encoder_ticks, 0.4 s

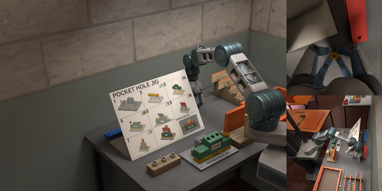R joints -29 45 51 68 0 60 57, 681 -56 34, 0 0 -100, 30 -96 0, 24, tips 0 -22 156, 21 0 156, 0 21 156, -22 0 156. Torso joints 577. Base. Camera -401 1237 926, 67 -60 -44, -68 -73 -4
1719,2560,2631,2824,2045,2735,2696,24,0,-22,156,21,0,156,0,21,156,-22,0,156,577,0,0,2048

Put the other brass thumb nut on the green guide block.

1828,2441,2580,2685,2054,2929,2573,9,0,-12,152,6,0,149,0,6,149,-7,0,149,577,0,0,2048
